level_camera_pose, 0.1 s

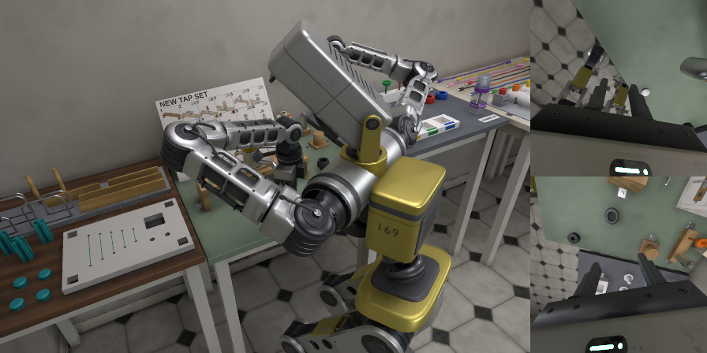R 191 544 1190, 0 100 0, -78 0 62, 65. L 21 640 831, -1 100 -1, 36 1 93, 38. Base. Camera 1535, -5 56 83, 100 8 0
R548636548500600500422500562065 L505660458499600499536501593038 B500500500

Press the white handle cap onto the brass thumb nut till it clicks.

L517666467500600500536500593038
